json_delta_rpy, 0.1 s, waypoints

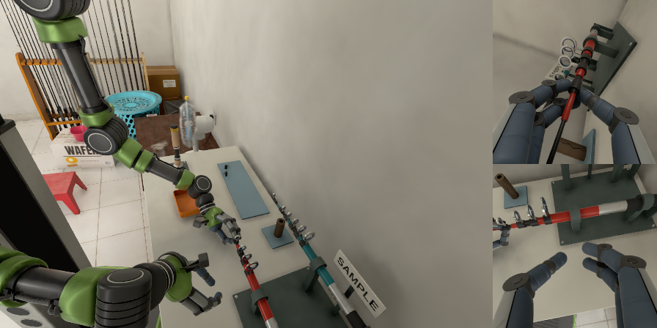R 482 -180 177, 61 16 -78, 28 -96 2, 20, tips 0 -19 145, 12 18 146, -12 17 147. L 536 31 82, 66 -74 14, -8 -26 -96, 0, tips 0 10 145, 12 -13 146, -12 1 142. Base. Camera 512 -447 747, 5 79 -61, 100 0 9

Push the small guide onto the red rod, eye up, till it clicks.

{"right": {"position": {"x": 0.1, "y": -0.7, "z": -0.3}, "thumb": {"thumb_x": 0.0, "thumb_y": -0.4, "thumb_z": 0.4}, "index": {"index_x": 0.0, "index_y": 0.1, "index_z": -0.1}, "middle": {"middle_x": 0.0, "middle_y": 0.4, "middle_z": 0.1}}, "left": {"position": {"x": 4.2, "y": -8.2, "z": 2.5}, "rotation": {"roll": 0.9, "pitch": -3.4, "yaw": 0.0}, "thumb": {"thumb_x": 0.0, "thumb_y": -14.0, "thumb_z": -6.5}, "index": {"index_x": 0.0, "index_y": 12.5, "index_z": -4.5}, "middle": {"middle_x": 0.0, "middle_y": -0.2, "middle_z": -0.5}}, "base": {"forward": -0.1, "left": 0.1, "turn_left": 0.0}}
